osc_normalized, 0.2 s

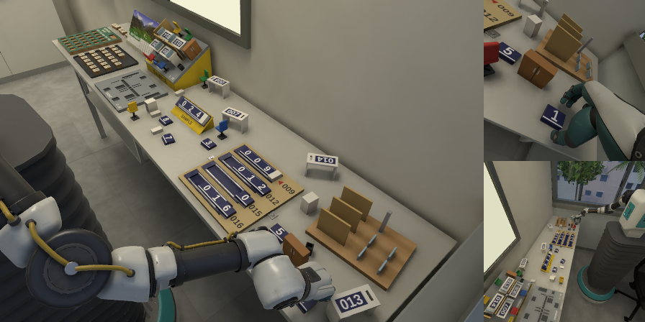R 375 -615 45, 0 0 -100, 98 -18 0, 54, tips 15 12 125, 23 81 126, 6 81 126, -10 40 66, -21 39 60. Base. Camera 51 -752 754, 52 53 -68, 70 -71 -1

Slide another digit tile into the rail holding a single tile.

[0.000, 0.004, 0.002, 0.000, 0.000, 0.000, -0.11, 0.000, 0.000, 0.000, 0.000, 0.000, 0.000, 0.000, 0.000, 0.000, 0.000, 0.000, 0.000, 0.000, 0.000, 0.000, 0.000, 0.000, 0.000]
